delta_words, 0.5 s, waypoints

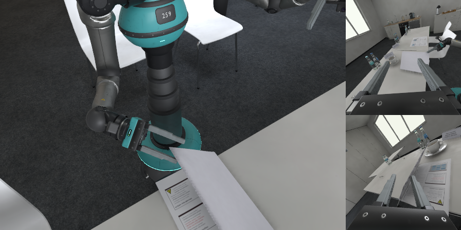R -15 498 330, 92 15 -37, -38 65 -66, 42. L 344 263 492, -55 28 -79, -78 15 60, 80. Camera 655, -4 74 67, 100 5 0

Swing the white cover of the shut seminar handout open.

R right 101 up 43 away 44 tipnear 29 cw 1 tipleft 6 L right 0
